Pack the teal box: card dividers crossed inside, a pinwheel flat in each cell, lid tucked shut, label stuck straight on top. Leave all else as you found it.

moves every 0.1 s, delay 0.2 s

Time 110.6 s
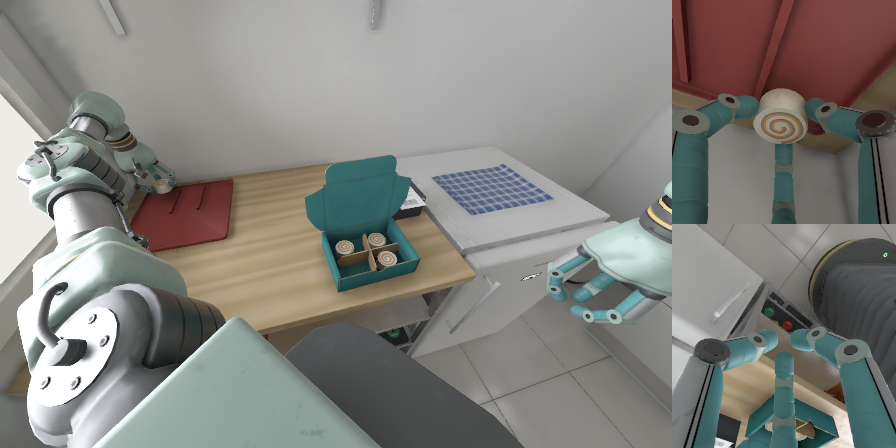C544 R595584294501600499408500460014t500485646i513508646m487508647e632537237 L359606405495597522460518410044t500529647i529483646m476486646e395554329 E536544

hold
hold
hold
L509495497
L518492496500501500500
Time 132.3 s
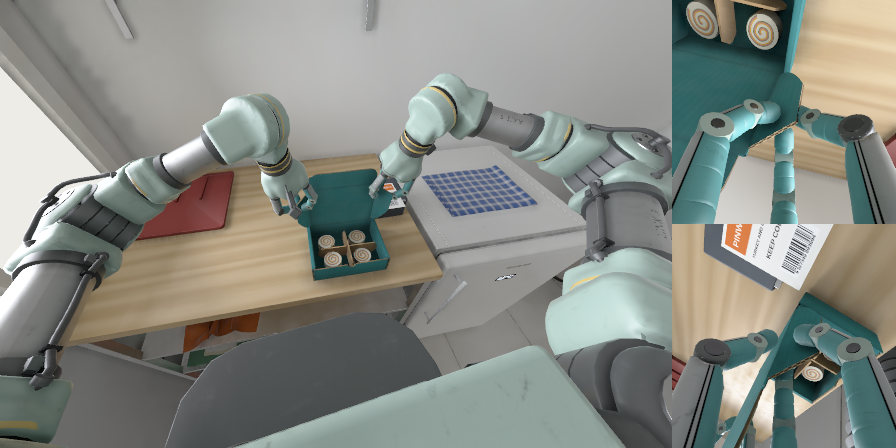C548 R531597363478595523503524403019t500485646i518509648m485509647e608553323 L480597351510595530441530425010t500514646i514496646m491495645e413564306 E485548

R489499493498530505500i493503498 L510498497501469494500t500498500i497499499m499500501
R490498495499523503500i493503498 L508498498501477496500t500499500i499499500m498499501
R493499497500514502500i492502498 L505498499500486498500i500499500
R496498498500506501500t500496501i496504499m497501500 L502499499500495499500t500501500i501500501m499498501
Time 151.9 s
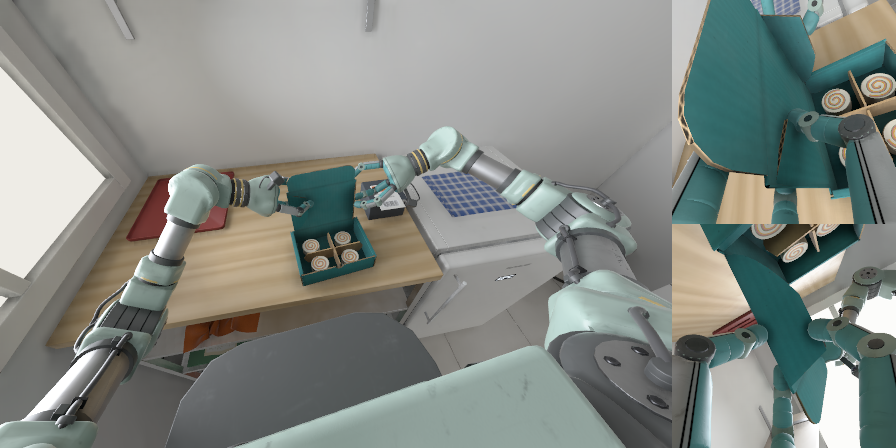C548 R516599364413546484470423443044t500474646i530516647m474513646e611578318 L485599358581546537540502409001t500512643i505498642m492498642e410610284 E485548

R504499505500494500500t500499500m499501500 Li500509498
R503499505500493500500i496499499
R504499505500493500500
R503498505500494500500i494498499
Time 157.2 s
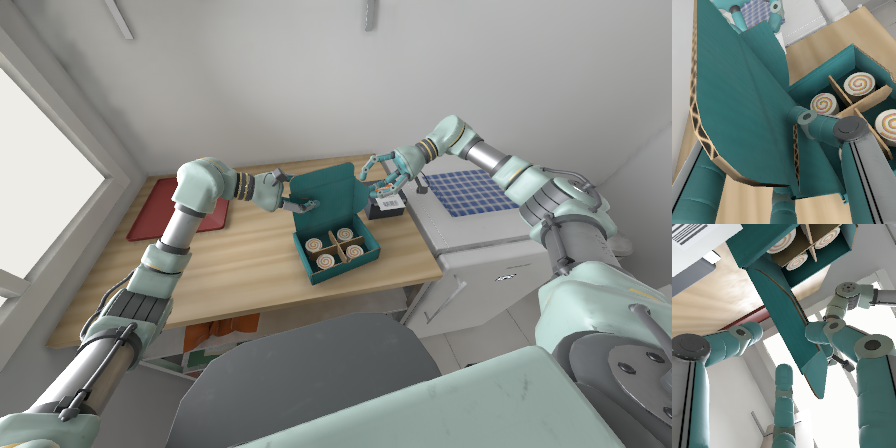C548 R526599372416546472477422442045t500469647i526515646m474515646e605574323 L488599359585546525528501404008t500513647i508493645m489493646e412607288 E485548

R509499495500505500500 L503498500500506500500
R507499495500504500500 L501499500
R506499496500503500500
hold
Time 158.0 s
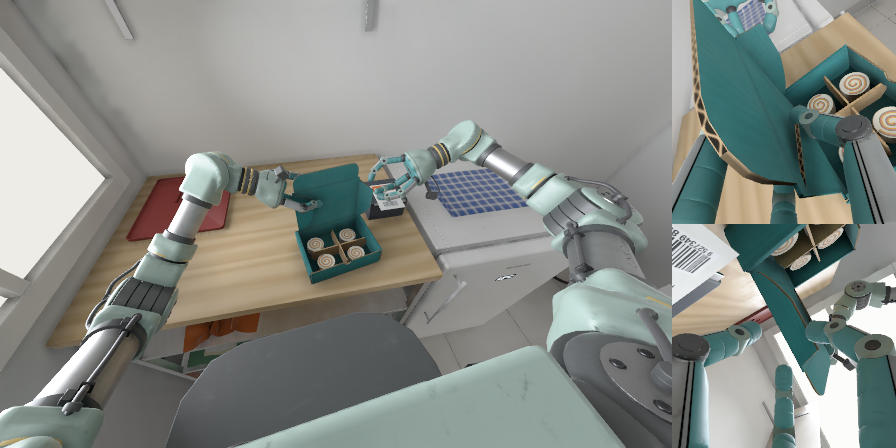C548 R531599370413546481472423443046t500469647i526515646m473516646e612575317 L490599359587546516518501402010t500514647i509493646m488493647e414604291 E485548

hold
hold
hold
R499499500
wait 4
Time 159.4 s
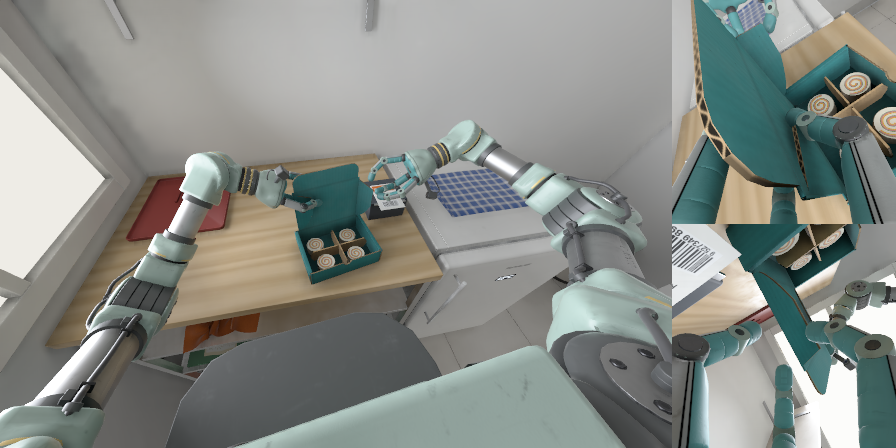C548 R531599370413546481472423443046t500469647i526515646m473516646e612575318 L490599359587546516518501402003t500510645i507494645m493495644e414604291 E485548

Li491508494m509506494
Lt500490495i490508493m510506494
hold
hold
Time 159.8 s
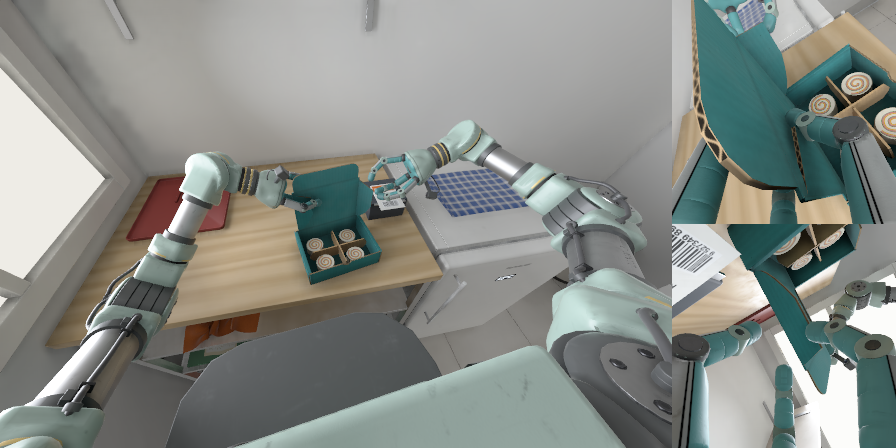C548 R531599370413546481472423443046t500469647i526515646m473516646e612575318 L490599359587546516518501402001t500510645i506494644m493495644e414604291 E485548

hold
R498498501501498501500 Lt500491495
R496498505502496501500
R493498509503492501500
R491498511504490501500
R489497509503492501500
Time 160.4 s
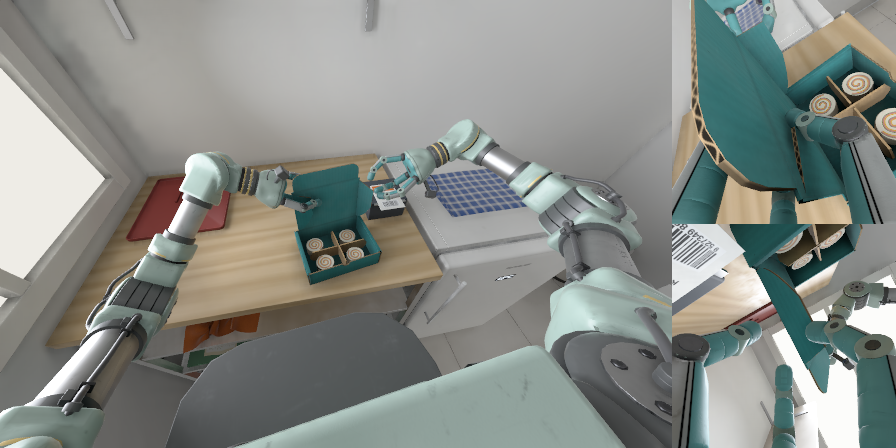C548 R530599372413545479474423442046t500469647i526515646m473516646e611575319 L490599359587546517518501402001t500510645i506494644m493495644e414604291 E485548

R487497506502494501500
R487498503
R487498500
R489498497
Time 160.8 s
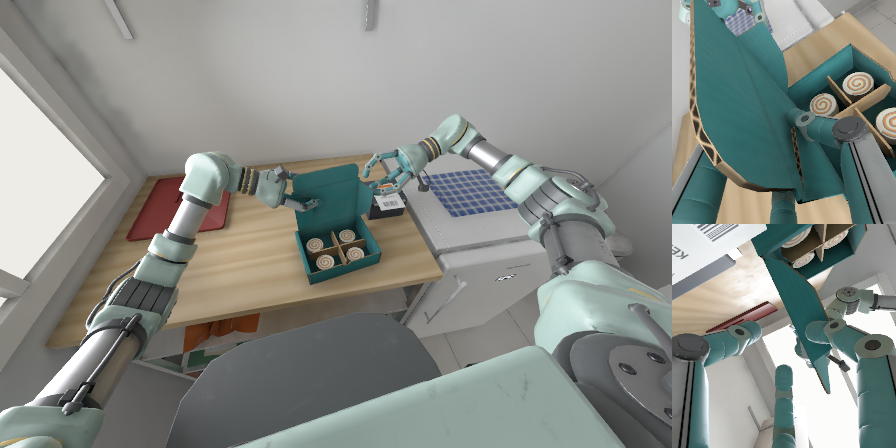C548 R527599375415545472480424438046t500469647i526515646m473516646e604574324 L490599359587546516518501402001t500510645i506494644m494495644e414604291 E485548

R490498493
R492498491
R493498489
R493498489
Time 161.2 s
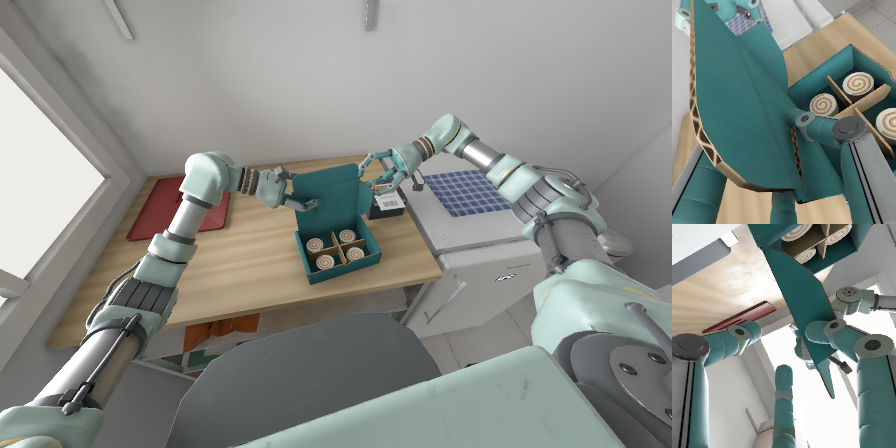C548 R523599374415545472481425437046t500469647i526515646m473516646e601574325 L490599359587546516518501402001t500510645i506494644m494495644e414604291 E485548

R492499489
R491499490
R490499491
R489499492i500502501 Lt500491495m510507493
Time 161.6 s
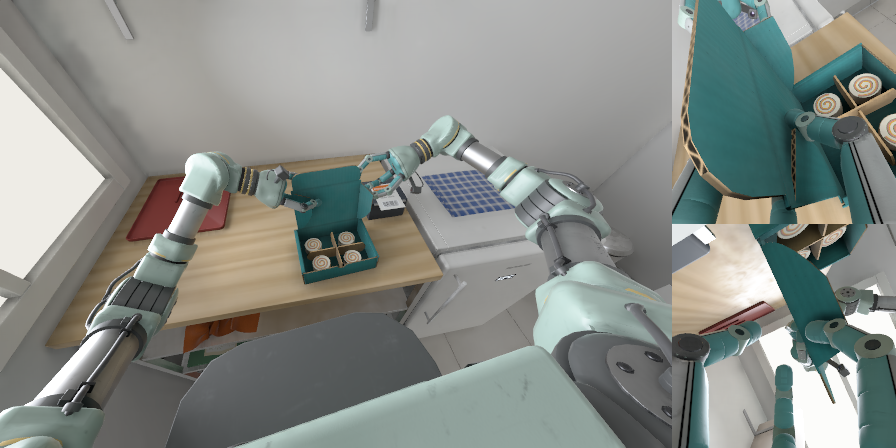C548 R521599371415545472481425437046t500469647i527514646m473516646e603575324 L490599359587546516518501402001t500509645i505495644m494495644e414604291 E485548

R488499493i501502501 Lt500489494i488509491m512508492
R488499494i501503501 Lt500488493i486510489m514509490
R489499496 Lt500487493i485511489m515510489
hold
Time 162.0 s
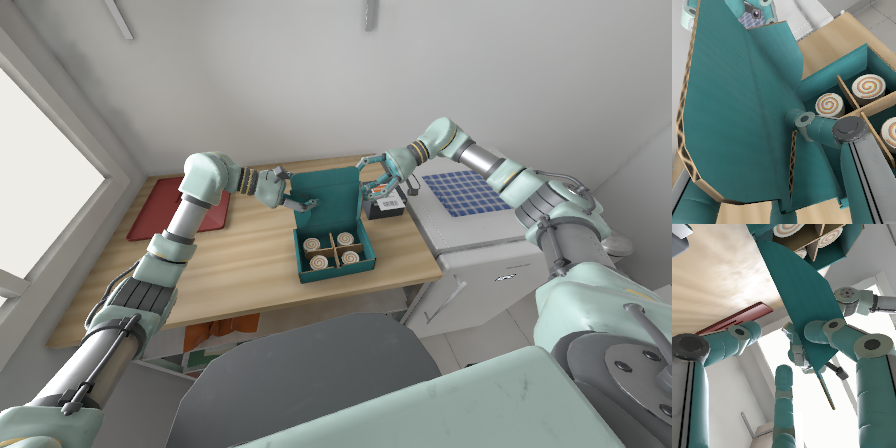C548 R519599369415545472481425437045t500469647i526514646m473516646e603576324 L489600359587546516518501402000t500509645i505495644m494495643e414604291 E485548

Ri500504501
R496498498
hold
Ri498503501
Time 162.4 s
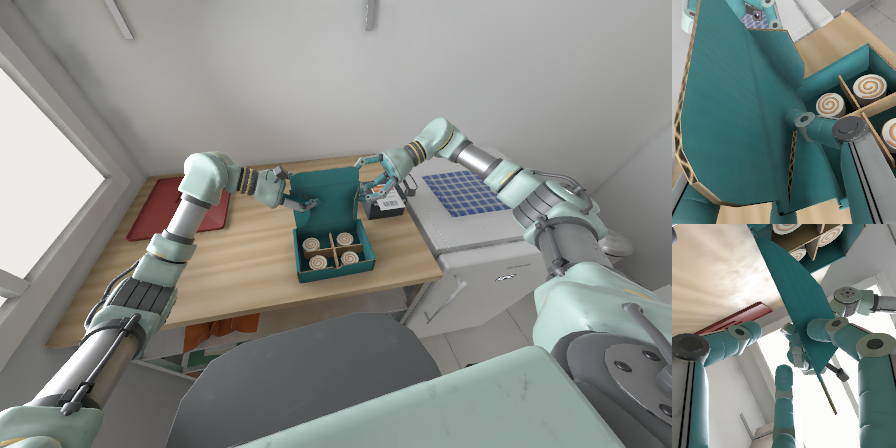C548 R517599369415545472481425437047t500469647i529515647m473516646e602576324 L489600359587546516518501402000t500509644i505495644m494495643e414604291 E485548

Ri497503501
Ri496502500
R497498496t500509500i498501499m506496500
R497499494t500512500i498500499m510494500
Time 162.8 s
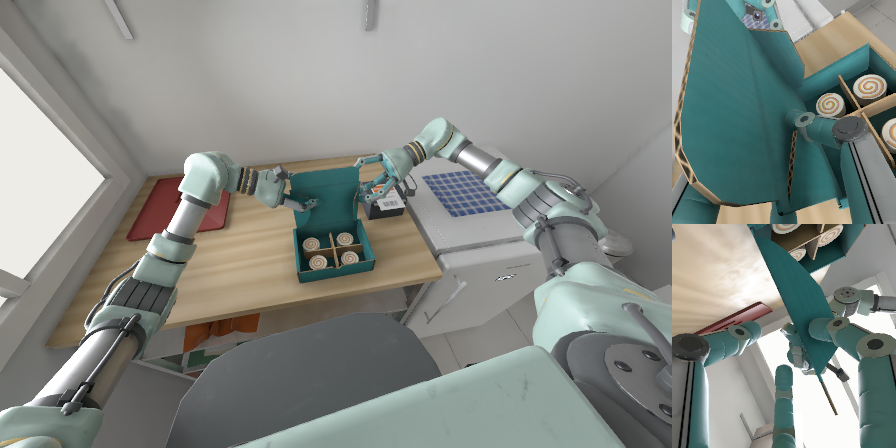C548 R517599369415545472481425437048t500469647i530517648m473516646e602576324 L489599359587546517518501402000t500509644i505495644m494495643e414604291 E485548

R496499492t500512500
R496499492t500506500i499500500m510494500
R495498492t500505500m504498500
R495498493t500504500m504498500
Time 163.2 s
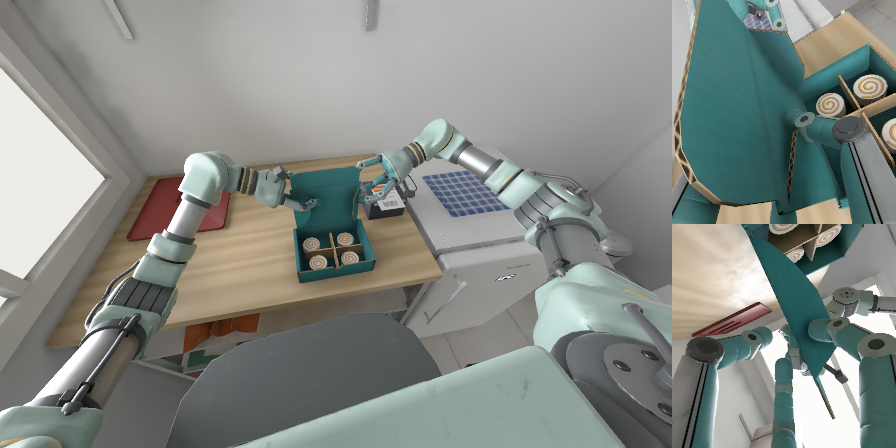C548 R516599367415545472481425437033t500481647i529516647m482510646e603576324 L490599359587546516518501402000t500509645i505495644m494495643e414604291 E485548

R495498494t500503499i496499499m503499499
R495499494t500504498i491497498m506496497
R496499495t500503498i492497498m505497497
R496498495
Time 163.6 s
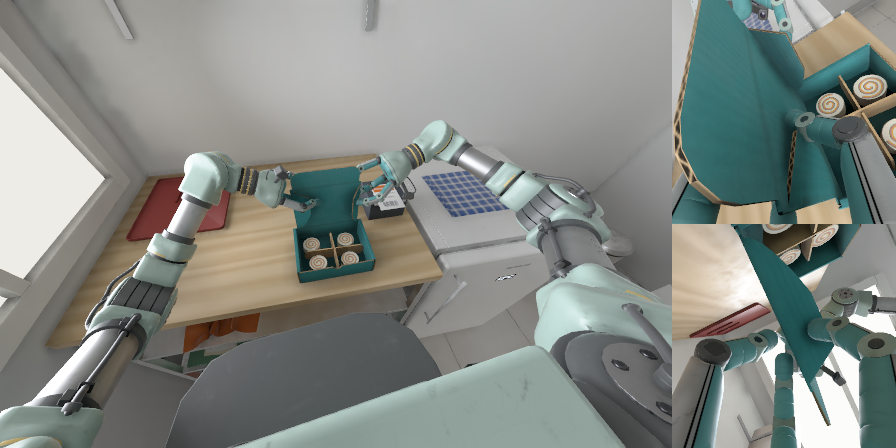C548 R515599366415545472481425437026t500485646i529515646m487508646e604577323 L490599359587546516518501402000t500509645i505495644m494495643e414604291 E485548

R496498496t500501499
R496498497
R496499497 Lt500488494
hold
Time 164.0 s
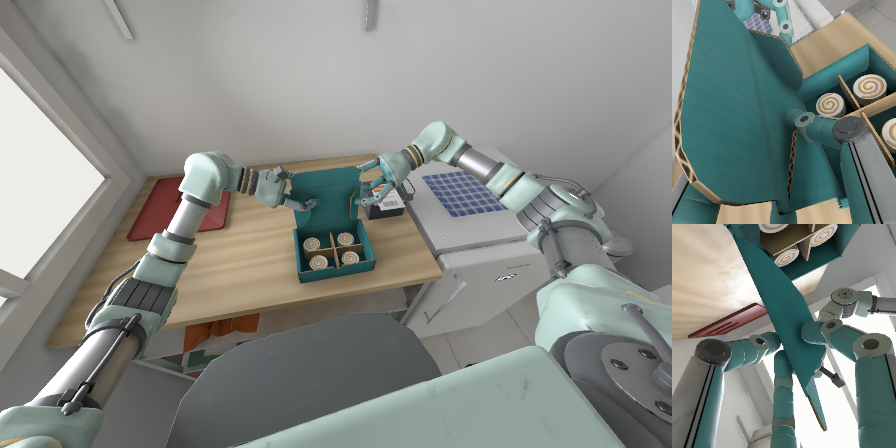C548 R514599365415545472481425437017t500488644i524512645m490505644e604577323 L490599359587546516518501402000t500509645i505495644m494495643e414604291 E485548

R497499497
hold
hold
hold
hold
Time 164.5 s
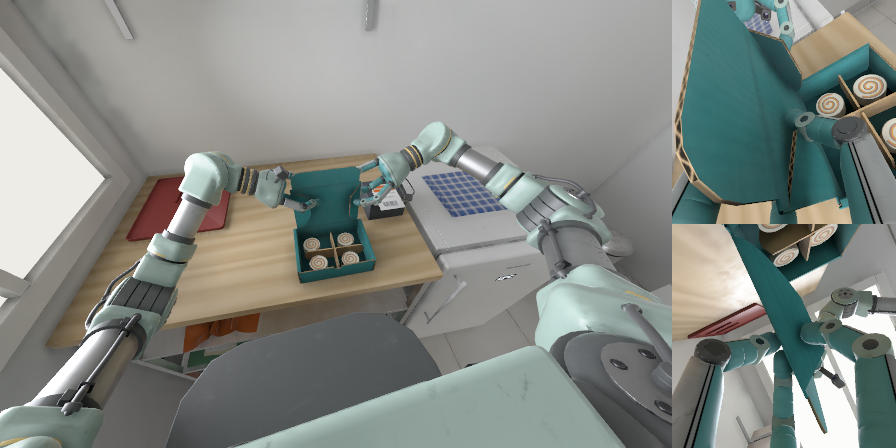C548 R514599364415545472481425437017t500488644i524512645m490504643e604577323 L490599359587546516518501402000t500509645i505495644m494495643e414604291 E485548

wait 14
R498498498
hold
hold
hold
hold
hold
hold
R497498498
R495498498
R494498497
Rt500501500i496500500m502500500
R495499497
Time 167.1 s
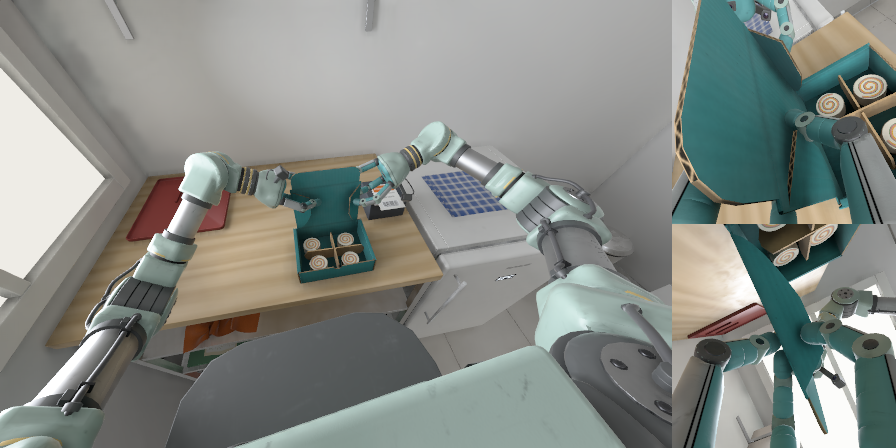C548 R513599364415545472481425437017t500488644i524512645m491504643e604577323 L490599359587546516518501402000t500509645i505495644m494495643e414604291 E485548

hold
Rt500502500m502500500
Ri497500500
R497498498
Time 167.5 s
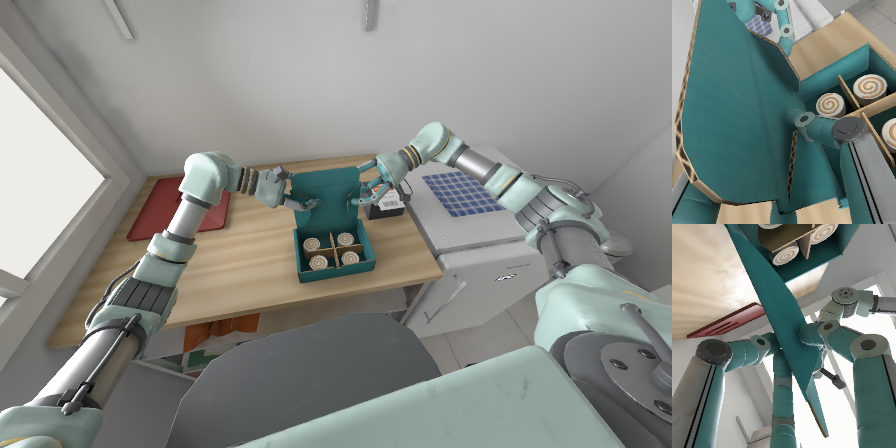C548 R513599364415545472481425437014t500489644i522511645m492503643e604578323 L490599359587546516518501402000t500509645i505495644m494495643e414604291 E485548

Rt500502499i495499499m503500499
Rt500503499i494499499m504499499
Rt500504499i493498498m505498498
Rt500505498i492498497m506498497
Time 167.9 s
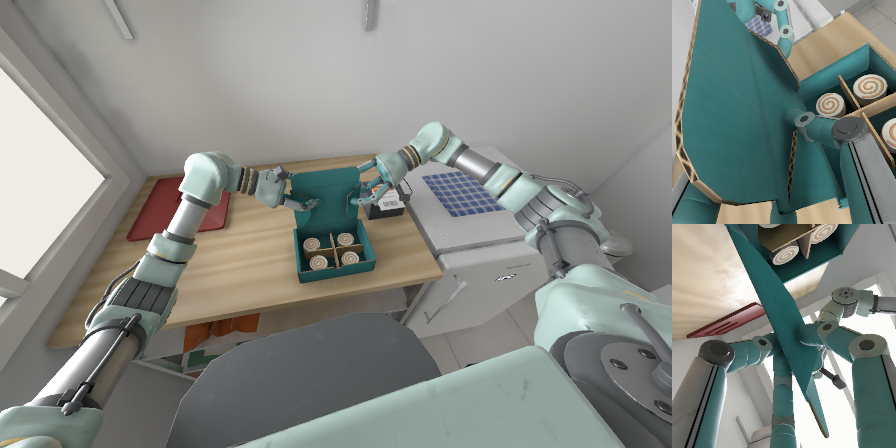C548 R512599364415545472481425437012t500491644i521510645m492503643e604578323 L490599359587546516518501402000t500509645i505495644m494495643e414604291 E485548

Rt500506498i491497497m507497497
Rt500506497i491497497m508496496
Rt500507497i490496497m509496496
Rt500508496i490496496m510495494
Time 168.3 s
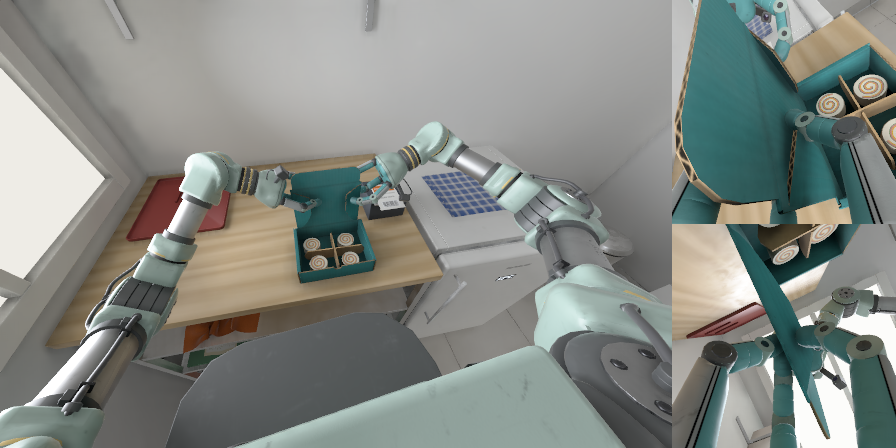C548 R512599364415545472481425437008t500493644i519509644m494503643e603578323 L490599359587546516518501402000t500509645i505495644m494495643e414604291 E485548

Ri490496496m510495494
Rt500507497i492497497m509495495 Lt500489494i487510490m513509491
Rt500506497i494498497m508495496 Lt500492496i490507493m510507494
Rt500505498i496500498m506496497 Lt500493497i491507494m509506495
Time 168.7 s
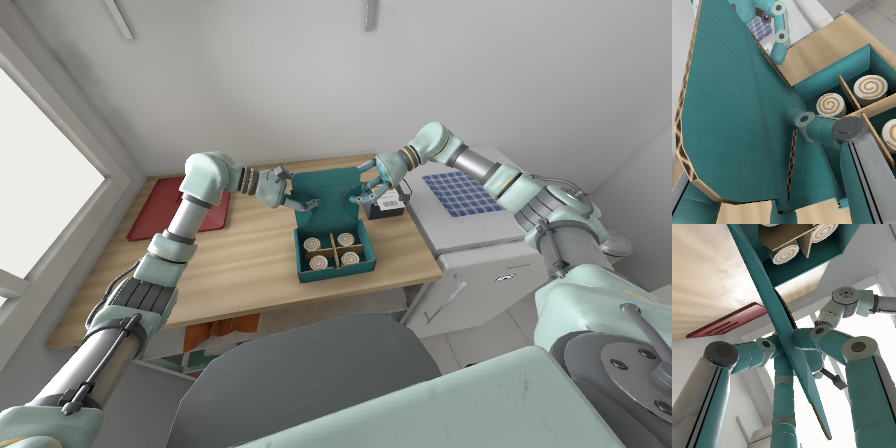C548 R512599364415545472481425437004t500493644i515507644m495503643e603578323 L490599359587546516518501402000t500509645i505495644m494496643e414604291 E485548

R501498498t500499500i500502500m501500500 Lm509506494
R503498499t500484502i512508502m485509503
R504498499t500466502i521514503m470518503
R503498499i521514502m473516503
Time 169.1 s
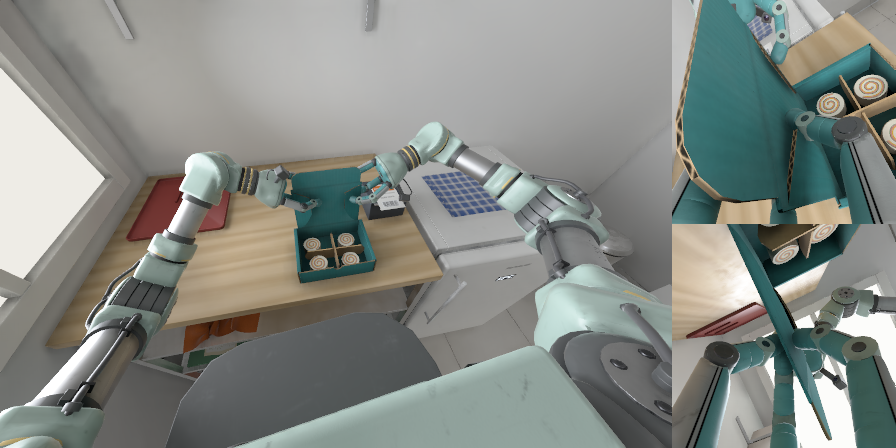C548 R512599364415545472481425437007t500492645i517508644m494503644e604578323 L490599359587546516518501402001t500510645i505495644m494495644e414604291 E485548

R503498498500501500500t500476500i518512501m477513501
R503498498i513508499
R504499497500502499500i509506499m493504499
R505499497500503499500
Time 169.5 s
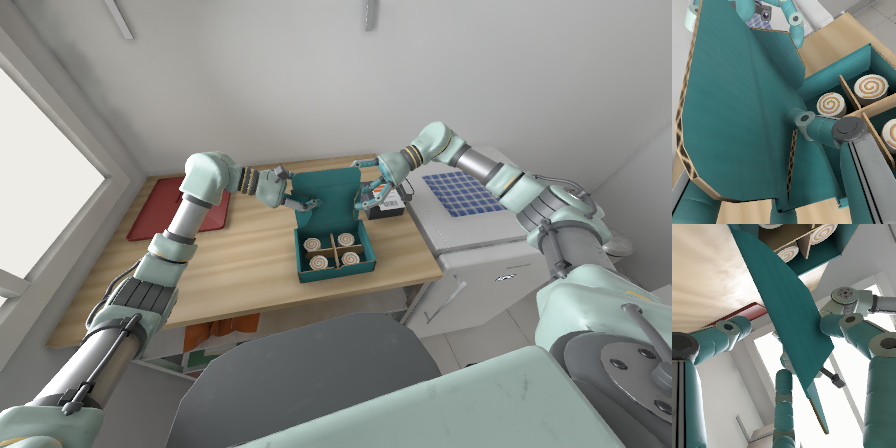C548 R514599364415545472481425437071t500457647i540523647m464521647e604577323 L490599359587546516518501402001t500510645i505495644m494495644e414604291 E485548

R507499497i498499501
R509498498499503500500i495496501
R508498498499503500500i494496501
R507498497499504500500i495497500
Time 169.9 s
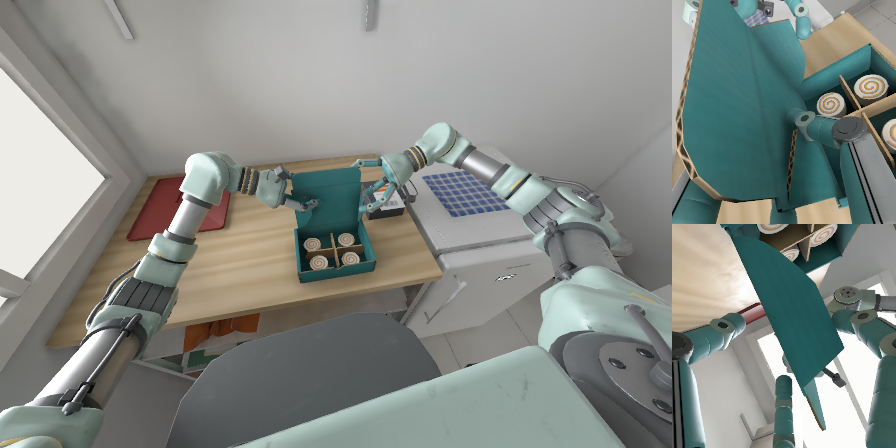C548 R516599364415546474478425438081t500454647i545526646m460523646e607577321 L490599359587546516518501402001t500510645i505495644m494495644e414604291 E485548

R506499497499504500500i496498500 Lt500492496i490508493m510507494
R506499497500504500500i496498500
R505499497499504500500
R504498497499504499500
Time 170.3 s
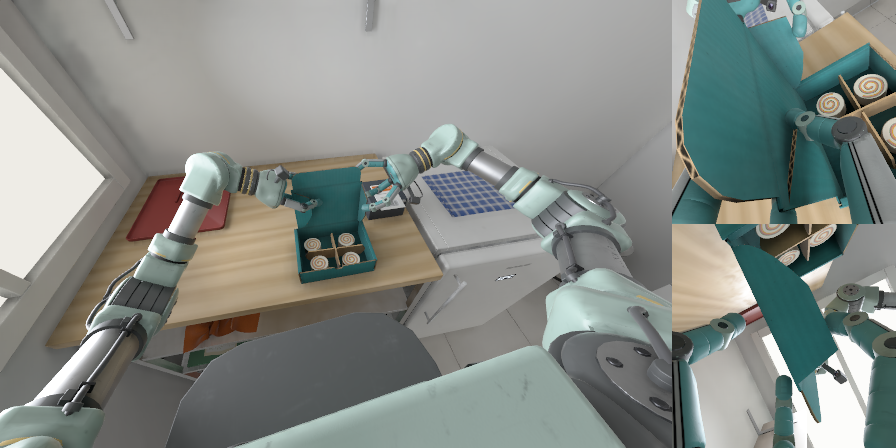C548 R518599364414545478476424440077t500454647i541523647m460523646e609577319 L490599359587546516518501402001t500510645i505495644m494495644e414604291 E485548

R504498497i498499499
R503498497500503500500i499499499
R504499498500503500500i501500500
R504499498i502501500
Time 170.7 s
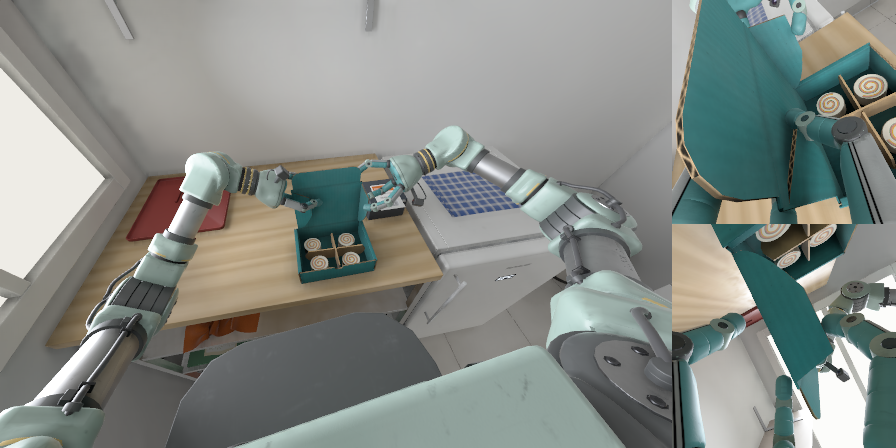C548 R520599363413546480473423442075t500454647i538522647m460523646e612577317 L490599359587546516518501402001t500510645i506495644m494496644e414604291 E485548

R505499498
R505499498500501500500
R506498499
R507498499
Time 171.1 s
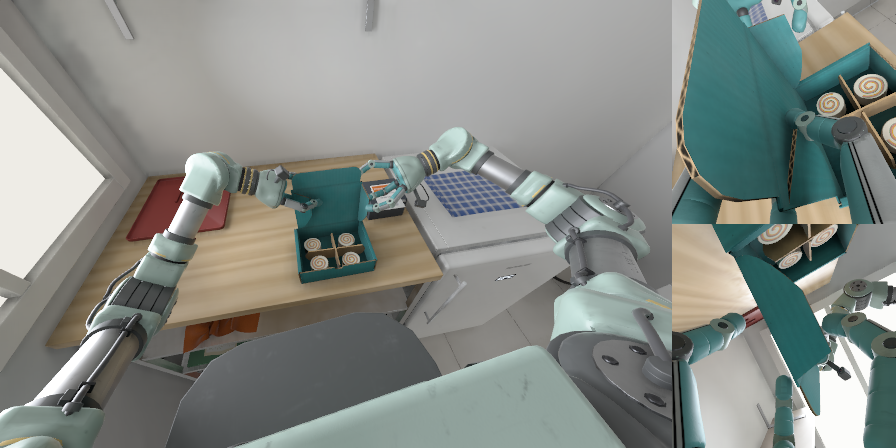C548 R522599363413545483472423443076t500454647i540523646m460523646e614577315 L490599359587546516518501402001t500510645i506495644m494496644e414604291 E485548

R511498500
R516499501t500502500i499499500m501499500
R520500500499501498500t500510500i491495500m509495500
R522503497497502496500t500512500i490494500m510494500
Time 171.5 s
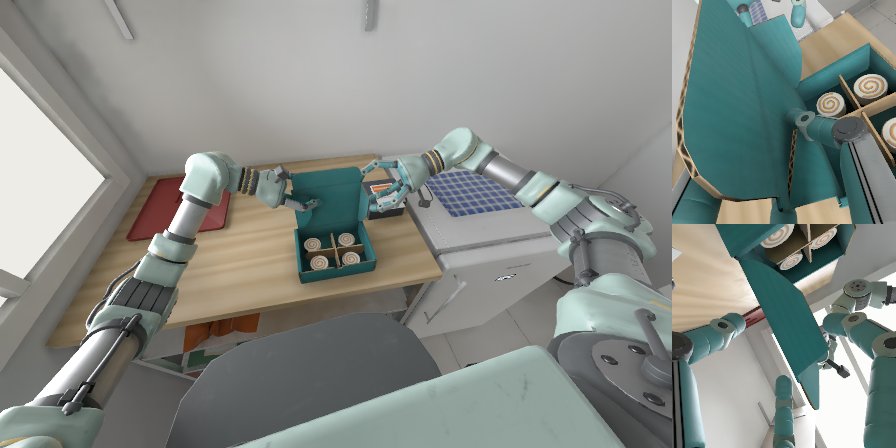C548 R525599363412545483471423443076t500454647i540523646m460523646e615576314 L490599359587546516518501402001t500510645i506495644m494496644e414604291 E485548

R519508486493505492500t500512500i490494500m510494500
R513514475489508487500t500512500i490494500m510494500
R506520463486511482500t500506500i496498500m506497500
R501524457484513478500t500505500i496498500m504498500
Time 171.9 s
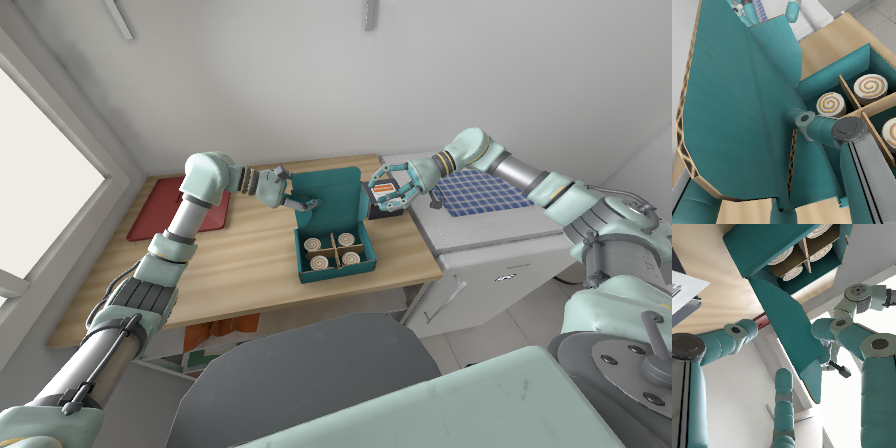C548 R532601362414549484465422448053t500467647i530517647m470517647e618575311 L490599359587546516518501402000t500510645i506495644m494496644e414604291 E485548

R495525455484515477500
R490525457485517477500t500506498i493496498m506496498
R487521465488515481500t500501500i499500500m501500500
R488516474491512485500t500499500i499499500m501499500 Lm511507493
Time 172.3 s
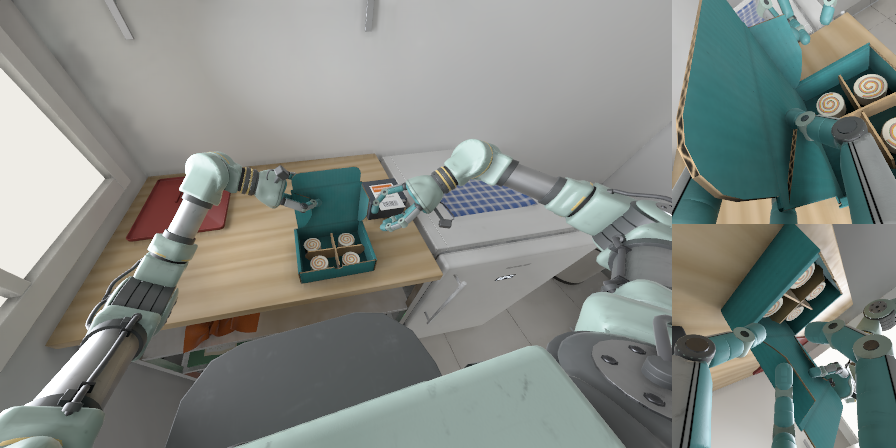C548 R532610349426566486440426468041t500473647i525514646m475515646e624571306 L490599359587546516518501402001t500510645i506495644m494496644e414604291 E485548

R491509485494507491500
R494504492
Lm510506493
R499499498
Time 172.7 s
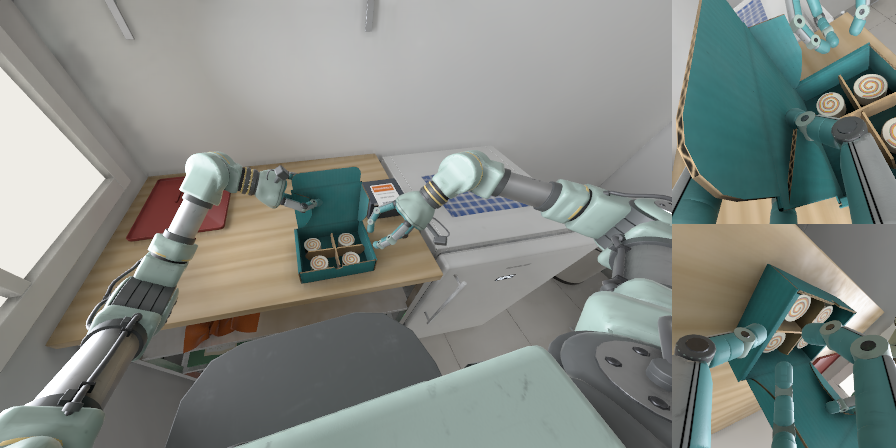C548 R529616341436576488426435484038t500474647i523513646m477513646e624570306 L490599359587546516518501402000t500510646i506495644m494496644e414604291 E485548

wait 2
R502497502501499501500t500494500i505503500m495503500 L498498499t500495498i493505496m506504496
R505494505502497504500 L497497500t500499499i498501499m502501499
R510489512505494508500t500495500 Lt500501500i501500500m499500500
R513485518507492511500 L498498498t500502500i502499500m498499500
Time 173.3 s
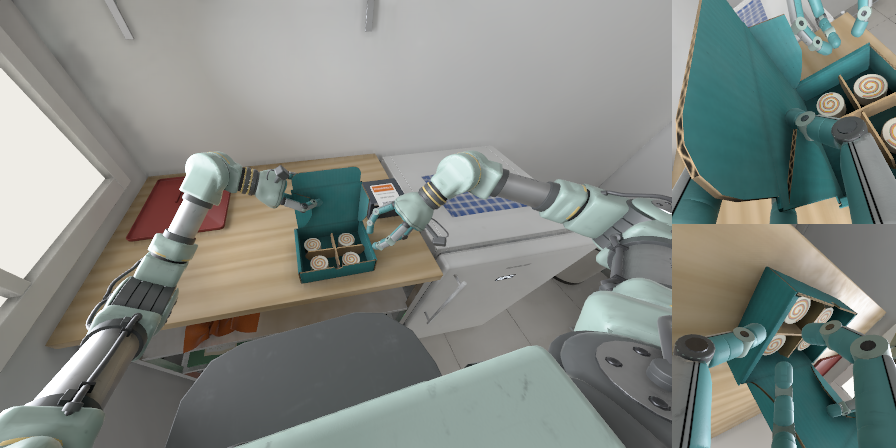C548 R529616341436576487425435485040t500472647i524513646m476514646e624571307 L490599359587546516518501402001t500510646i506495644m494495644e414604291 E485548

R513482525509490514500 L498498496t500503500i503499500m497498500
R510480528510489515500 L497499495t500505500i506497500m495497500
R505479531510488516500 L497499495t500515500i516492501m485492501
R501479531511488516500 L496499495t500521499i527487500m474487501
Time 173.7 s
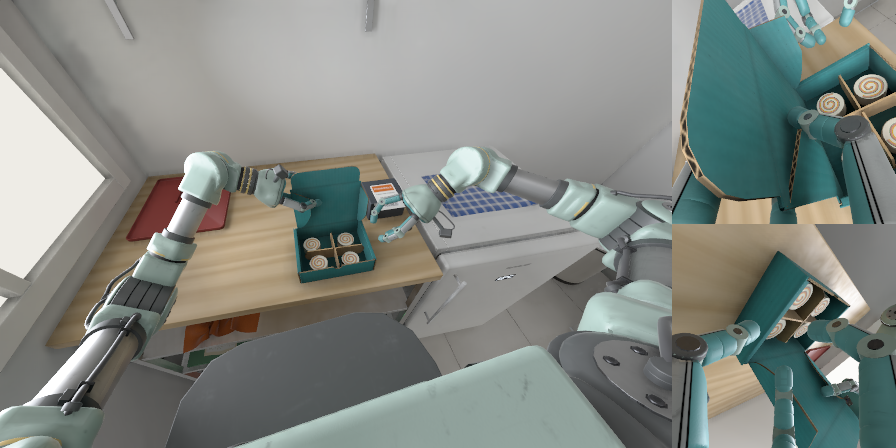C548 R533612346430570487434429475049t500467647i528516646m472516646e625570305 L489599359587546516518501402006t500513646i507493645m492494644e414604291 E485548

R498479532512489516500 L496498495t500532498i530485500m472485501
R495480531512490516500 L495499495t500521500i520489501m480489501
R493482528512492514500 L495499495500499500500t500511501i510495501m490495501
R492484523510493512500 L495499495t500501501i502499501
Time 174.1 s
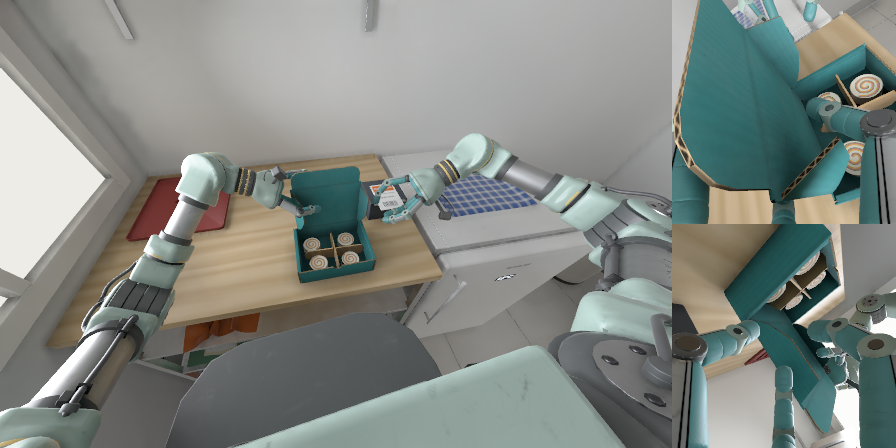C548 R534605357420557484453422458049t500467647i528516646m472516646e622572308 L488599358587546516518501402054t500536646i531482646m470482646e413604290 E485548

R492488515508495508500 L494498495
R492492508505497505500 L494498495
L493499495499500499500
L493499495
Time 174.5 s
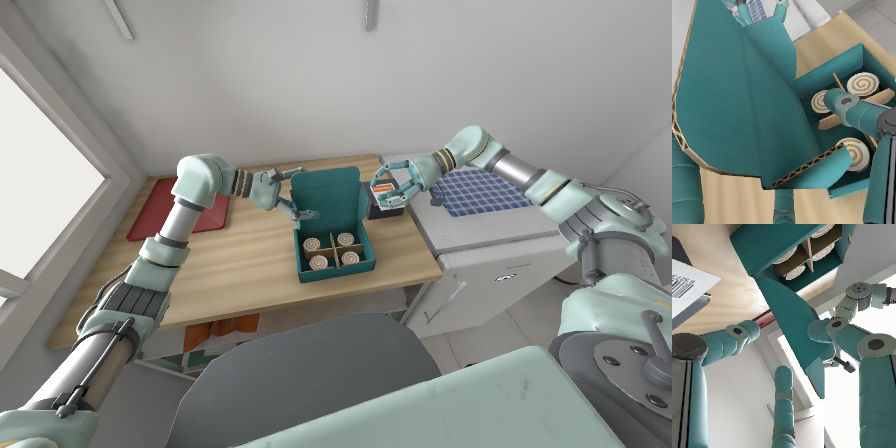C548 R532600366413547483469422445049t500467647i528516646m472516646e616575313 L487599357587546517519501402076t500547646i540477647m460477647e411604289 E485548

L492499495
L491498495500499500500
L491499495
L490499496
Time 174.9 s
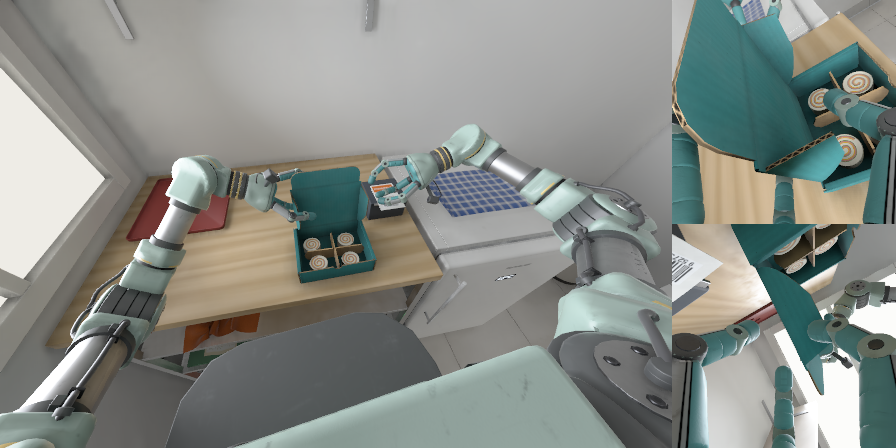C548 R530599367413546483471423443049t500467647i528516646m472516646e615575314 L485599356587545517519500402076t500547646i540477647m460477647e409605288 E485548

L488499495
L486498495
L482498494e493500496
L479498494
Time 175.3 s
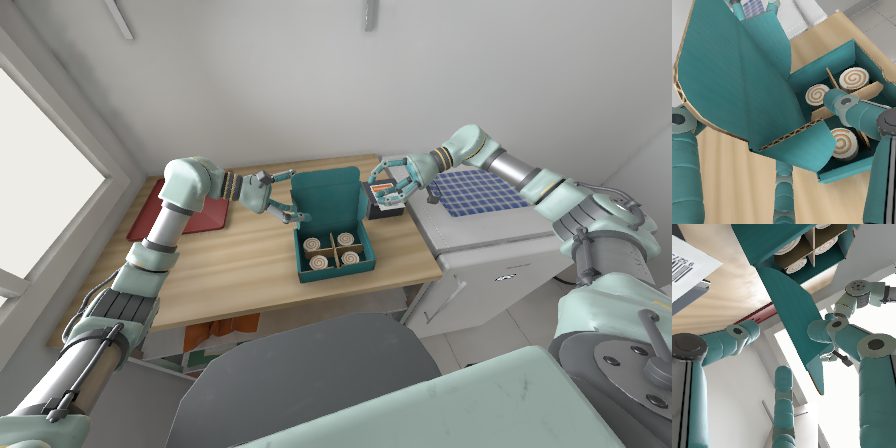C548 R530599367413546483471423443049t500467647i528516646m472516646e615575314 L482599355587546518520500402076t500547646i540477647m460477647e407605286 E485548

L474499493
L471499493
L470499494
L471499497t500496500i496502500m504502500
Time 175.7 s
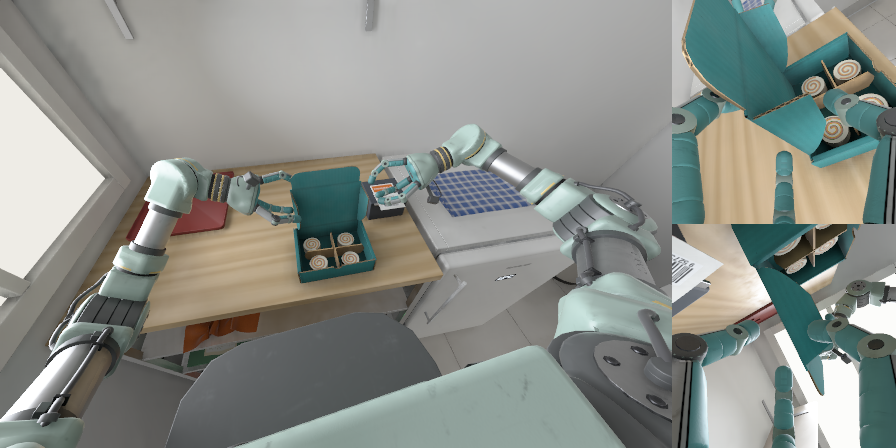C548 R531599367413546483471423443049t500467647i528516646m472516646e615575314 L475599353587546518520500402076t500547646i540477647m460477647e403605284 E485548

L477498500t500488500i490506500m511506500
L484498503t500488500i490506500
L491498503t500498500i496502499m504502499
Lt500490498i486508496m513508496
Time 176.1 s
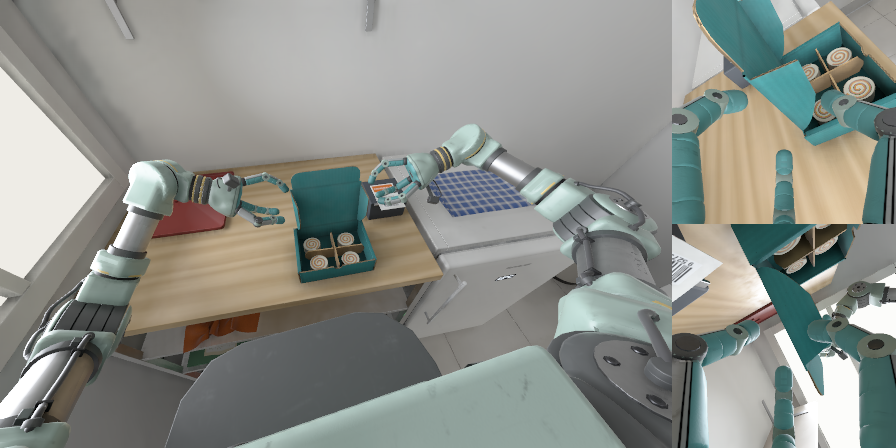C548 R531599367413546483471423443049t500467647i528516646m472516646e616575314 L466599352587545518520500402068t500542646i536479647m463479647e398603281 E485548

Lt500497499i497502499m504502499
Lt500489497i488507496m513507496
Lt500502501i504498502m497498502
hold
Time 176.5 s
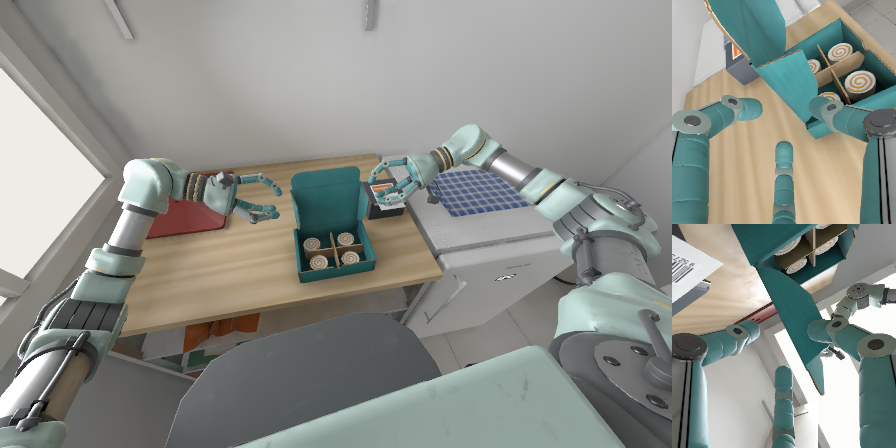C548 R531599367413546483471423443049t500467647i528516646m472516646e616575314 L464599353587546518520500402043t500531645i525486645m475486645e397602281 E485548

R496498498 L502499499t500504502
R490498498 L507499499i503498501
R485498497 L513499500
R484498496 L516499501
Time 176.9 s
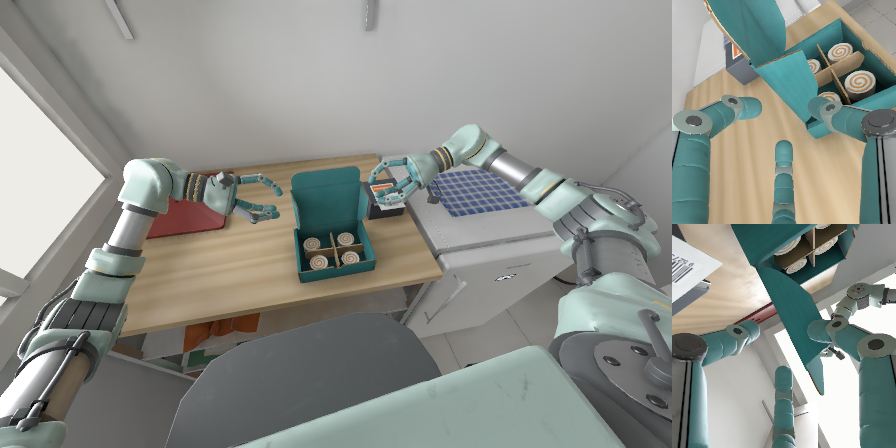C548 R531599367413546483471423443049t500467647i528516646m472516646e616575314 L464599353587546518520500402047t500533646i527484646m473484646e397602281 E485548

R485498496 L516499501
R486498496 L515499501
R487499495 L513499501e512504507
R487499495e494499506 L511499501
